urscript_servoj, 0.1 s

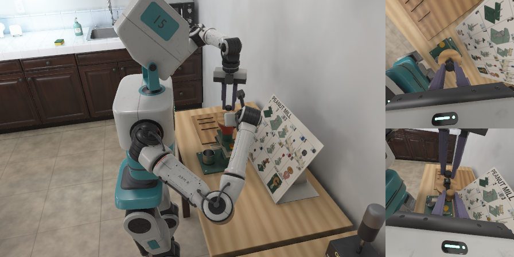R joints 67 46 -44 117 -70 72 -22, 391 -23 271, 0 82 -57, 100 0 0, 24. L joints 127 23 -95 98 -54 95 147, 377 61 291, -1 -1 -100, 96 -29 -1, 28. Torso joints 390. Base. Camera 171 -1033 924, 4 83 -56, 100 -7 -3
servoj([1.1615, 0.8002, -0.7648, 2.0498, -1.2276, 1.2518, -0.3920]) # right
rq_move(207) # right
servoj([2.2253, 0.4093, -1.6666, 1.7061, -0.9404, 1.6499, 2.5735]) # left
rq_move(199) # left
set_torso([0.390])
set_base([0.000, 0.000, 0.0000])

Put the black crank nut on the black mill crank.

rq_move(255) # right
servoj([2.2199, 0.4111, -1.6706, 1.7147, -0.9460, 1.6421, 2.5760]) # left
rq_move(255) # left
